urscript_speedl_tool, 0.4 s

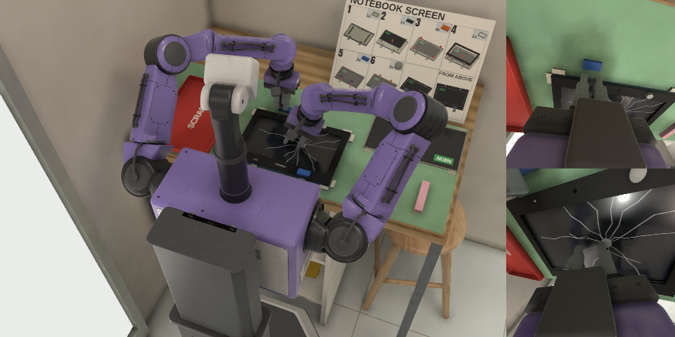R 47 1193 1048, -30 94 14, 86 33 -37, 29. L 21 1174 1183, 0 100 0, 92 0 -39, 13. Base. Camera 1228, -5 78 62, 100 6 0

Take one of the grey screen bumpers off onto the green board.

speedl(in_tool([0.000, 0.000, 0.000, 0.00, 0.00, 0.00]), a=5) # right
rq_move(174) # right
speedl(in_tool([0.079, -0.002, 0.054, 0.00, 0.00, 0.00]), a=5) # left
rq_move(255) # left
set_base([0.000, 0.000, 0.000])
